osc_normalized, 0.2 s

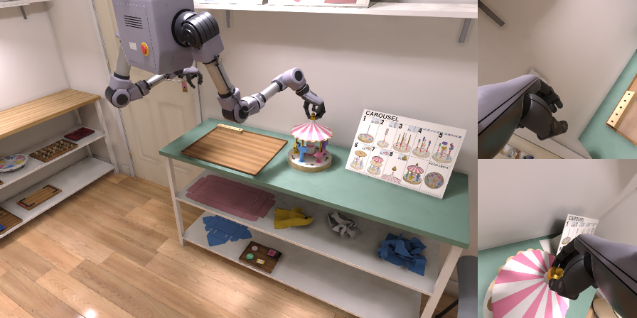R 544 -374 250, 0 0 -100, 70 -72 0, 19, tips 13 29 123, 22 63 125, 5 63 124, -12 43 56, -28 40 51. L 382 304 305, 36 12 -92, -93 13 -35, 25, tips 15 -27 124, 22 -67 125, 5 -67 125, -11 -40 66, -27 -37 59. Base. Camera -674 -1148 885, 58 62 -52, 71 -70 -4

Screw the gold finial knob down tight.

[-0.003, 0.005, 0.000, 0.003, 0.007, -0.056, 0.92, 0.000, 0.000, 0.000, 0.000, 0.000, 0.000, 0.000, 0.000, 0.000, 0.000, 0.000, 0.000, 0.000, 0.000, 0.000, 0.000, 0.000, 0.000, 0.000, 0.000, 0.000, 0.48, 0.000, 0.000, 0.000, 0.000, 0.000, 0.000, 0.000, 0.000, 0.000, 0.000, 0.000, 0.000, 0.000, 0.000, 0.000, 0.000, 0.000, 0.000]
